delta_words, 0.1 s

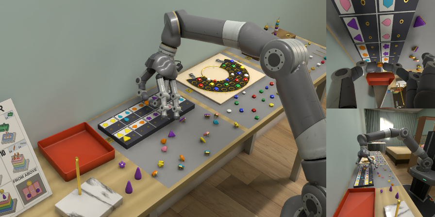R -10 869 1215, -30 89 -33, 65 -6 -76, 12, tips 0 -20 158, 30 113 166, 0 15 161, -30 113 166. Base. Camera 939, 3 59 81, 100 -5 0

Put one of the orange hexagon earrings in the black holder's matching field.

R left 14 up 1 away 4 tipnear 2 cw 14 tipleft 4 close 12t500502499i500501500m500497499r500501500 B500500500
